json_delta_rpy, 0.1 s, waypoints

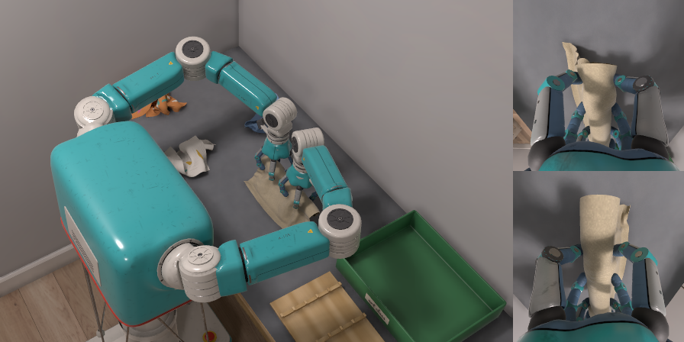R 466 -88 84, -4 1 -100, -68 73 4, 55, tips 0 -34 123, 32 0 124, 0 35 124, -32 0 123. L 466 28 84, -4 -1 -100, 74 68 -3, 50, tips 0 32 123, 35 0 124, 0 -31 123, -34 0 123. Base. Camera -270 -937 1484, 37 53 -76, 83 -55 2

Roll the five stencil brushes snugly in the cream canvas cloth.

{"right": {"position": {"x": 26.2, "y": 0.5, "z": 17.2}, "rotation": {"roll": 0.2, "pitch": 0.6, "yaw": -1.5}, "grip": 0.32, "thumb": {"thumb_x": 0.0, "thumb_y": 10.5, "thumb_z": -2.7}, "index": {"index_x": -14.9, "index_y": 0.0, "index_z": -4.2}, "middle": {"middle_x": 0.0, "middle_y": -15.5, "middle_z": -4.1}, "ring": {"ring_x": 13.9, "ring_y": 0.0, "ring_z": -3.7}}, "left": {"position": {"x": 24.6, "y": 0.6, "z": 18.1}, "rotation": {"roll": 0.5, "pitch": 0.6, "yaw": -1.2}, "grip": 0.29, "thumb": {"thumb_x": 0.0, "thumb_y": -10.5, "thumb_z": -2.8}, "index": {"index_x": -14.7, "index_y": 0.0, "index_z": -4.0}, "middle": {"middle_x": 0.0, "middle_y": 14.8, "middle_z": -4.0}, "ring": {"ring_x": 13.5, "ring_y": 0.0, "ring_z": -3.8}}}
